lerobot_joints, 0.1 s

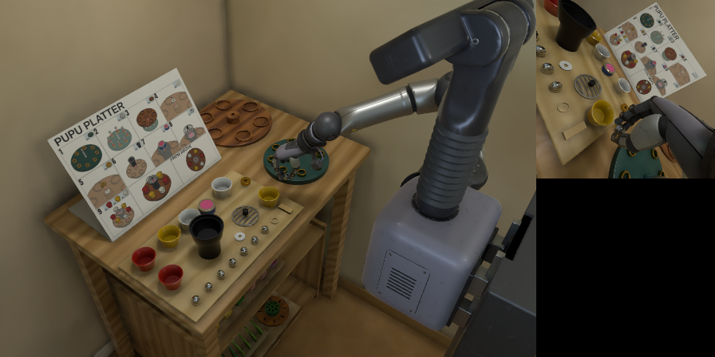R joints 107 75 52 115 63 35 -145, 480 -234 101, 0 0 -100, 95 31 0, 11, tips 12 27 105, 21 50 106, 4 51 105, -8 35 48. Torso joints 805. Base. Camera -53 555 975, 44 -59 -68, -80 -60 0
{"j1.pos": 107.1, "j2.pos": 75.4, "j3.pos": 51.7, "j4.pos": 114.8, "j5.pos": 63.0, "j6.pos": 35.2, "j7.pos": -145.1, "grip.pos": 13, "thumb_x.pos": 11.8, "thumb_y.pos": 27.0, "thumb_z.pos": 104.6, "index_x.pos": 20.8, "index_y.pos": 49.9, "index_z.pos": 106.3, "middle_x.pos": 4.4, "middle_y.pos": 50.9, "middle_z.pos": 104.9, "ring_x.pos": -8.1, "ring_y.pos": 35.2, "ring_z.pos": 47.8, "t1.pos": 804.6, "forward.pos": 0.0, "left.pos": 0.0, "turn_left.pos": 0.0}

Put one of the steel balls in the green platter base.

{"j1.pos": 109.5, "j2.pos": 78.4, "j3.pos": 51.6, "j4.pos": 107.2, "j5.pos": 66.2, "j6.pos": 37.8, "j7.pos": -144.1, "grip.pos": 0, "thumb_x.pos": 15.2, "thumb_y.pos": 45.5, "thumb_z.pos": 98.0, "index_x.pos": 17.9, "index_y.pos": 37.3, "index_z.pos": 101.7, "middle_x.pos": 4.4, "middle_y.pos": 44.0, "middle_z.pos": 101.6, "ring_x.pos": -8.6, "ring_y.pos": 35.7, "ring_z.pos": 47.3, "t1.pos": 804.6, "forward.pos": 0.0, "left.pos": 0.0, "turn_left.pos": 0.0}
